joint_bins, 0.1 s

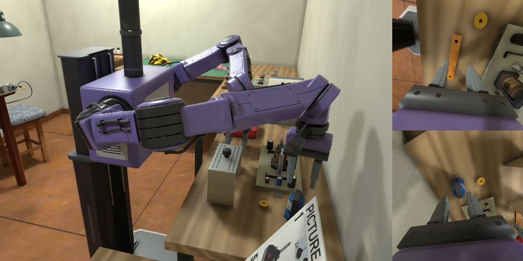R joints 114 35 73 77 -34 -113 -2, 581 -203 933, 0 0 -100, -98 20 0, 42. L joints 120 30 71 117 85 91 144, 388 48 868, 0 0 -100, 100 1 0, 43. Torso joints 608. Base. Camera 492 -858 1329, -24 88 -41, 96 27 1

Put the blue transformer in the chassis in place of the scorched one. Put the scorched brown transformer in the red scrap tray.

128 128 128 128 128 128 128 114 130 120 128 107 131 135 112 116 128 128 128 128
